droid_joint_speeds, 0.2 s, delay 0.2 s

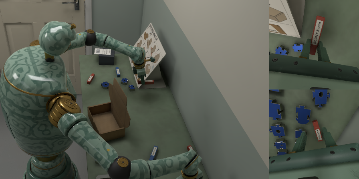R joints 65 68 -63 69 102 -91 -75, 500 -576 84, 12 -10 -99, 97 21 9, 45. L joints 92 27 -98 67 104 -79 49, 639 190 109, 24 -3 -97, -27 -96 -4, 20. Torso joints 335. Base. Camera -109 -1146 1245, 36 70 -62, 91 -41 8

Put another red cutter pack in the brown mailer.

[0.03, -0.28, 0.03, -0.60, -0.08, 0.04, -0.43, 0.59, 0.11, 0.55, -0.11, 0.95, -0.05, -0.12, 0.56, 0.87, 0.000, 0.000, 0.000, 0.00]
